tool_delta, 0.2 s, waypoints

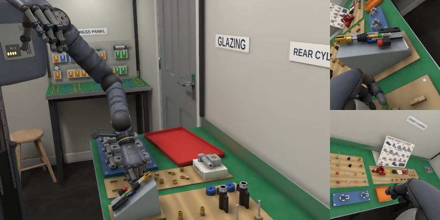R -280 55 758, 0 100 0, 90 0 -44, 96, tips 15 -12 123, 21 106 124, 4 106 125, -13 107 122, -28 104 102. L -135 547 1016, 1 100 -1, -43 1 90, 3, tips 18 -33 105, 18 -59 109, 6 -43 68, -10 -41 60, -22 -40 54. Base. Camera 566, -1 27 96, 100 3 0

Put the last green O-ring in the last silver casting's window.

R500500500 L489516479500500482499t500501500i500502499m500500502r500501502l501501502 B500500500
